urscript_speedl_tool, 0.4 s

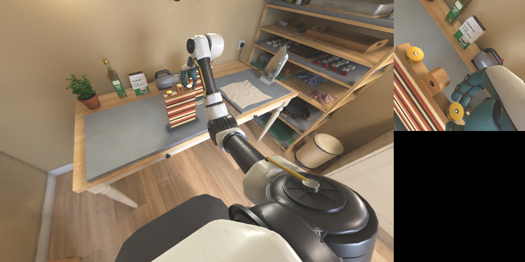R -31 374 603, 2 100 1, -79 1 61, 30, tips 14 25 124, 24 70 126, 7 69 125, -10 40 60, -21 40 55. Base. Head -29 49. Camera 666, 1 78 63, 100 -2 0

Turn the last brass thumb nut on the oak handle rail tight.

speedl(in_tool([0.000, 0.001, -0.002, -0.01, 0.00, -0.74]), a=5)
rq_move(203)
set_thumb([0.003, 0.012, 0.001])
set_index([0.000, -0.017, -0.001])
set_middle([0.000, -0.014, 0.000])
set_ring([0.000, -0.001, 0.009])
set_little([-0.001, 0.000, 0.008])
set_base([0.000, 0.000, 0.000])
set_head([0.00, 0.00])
